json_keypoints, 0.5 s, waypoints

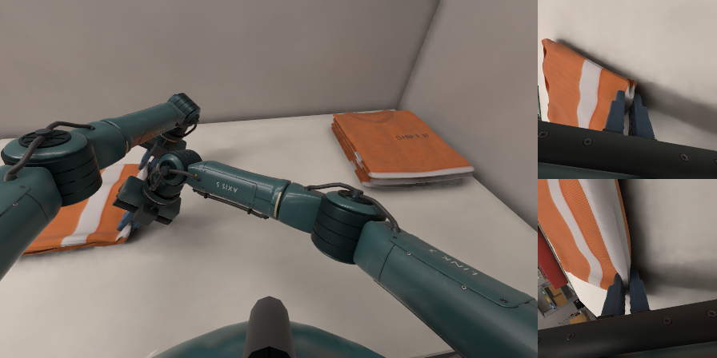R 420 308 820, -12 71 -70, 11 -69 -72, 8. L 614 338 824, -11 65 -75, 12 -74 -66, 9. Base. Head 0 43. Camera 111 0 1246, 73 0 -68, 0 -100 0
{"right": {"points": [434.5, 222.7, 903.1, 418.4, 317.3, 829.7, 421.5, 298.1, 809.7]}, "left": {"points": [626.9, 259.9, 914.4, 616.0, 327.4, 814.8, 612.5, 348.9, 833.9]}, "base": [0.0, 0.0, 0.000], "head": [0.001, 0.750]}

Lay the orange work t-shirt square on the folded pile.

{"right": {"points": [434.5, 221.0, 909.7, 419.3, 313.4, 833.6, 422.2, 296.1, 816.0]}, "left": {"points": [626.7, 259.7, 919.6, 615.6, 327.4, 820.4, 612.8, 345.4, 835.9]}, "base": [0.0, -0.1, 0.000], "head": [0.001, 0.748]}
